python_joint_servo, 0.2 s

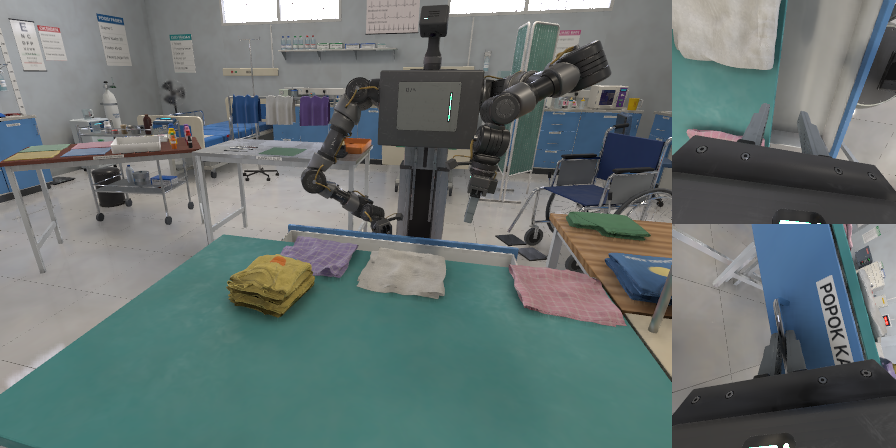R joints 21 30 -117 102 65 -21 -48, 326 -63 673, 74 55 -38, 46 0 89, 9. L joints 107 24 -122 104 -53 6 75, 536 154 909, 7 -15 -99, -99 7 -8, 40. Torso joints 719. Base. Camera 1576 63 1277, -89 -25 -37, -27 96 0
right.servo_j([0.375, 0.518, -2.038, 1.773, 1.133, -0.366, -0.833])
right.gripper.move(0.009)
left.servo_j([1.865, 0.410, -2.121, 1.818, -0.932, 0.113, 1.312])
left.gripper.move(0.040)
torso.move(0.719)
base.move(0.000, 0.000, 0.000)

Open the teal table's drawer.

right.servo_j([0.350, 0.525, -2.052, 1.791, 1.145, -0.344, -0.851])
right.gripper.move(0.000)
left.servo_j([1.868, 0.413, -2.119, 1.828, -0.934, 0.109, 1.318])
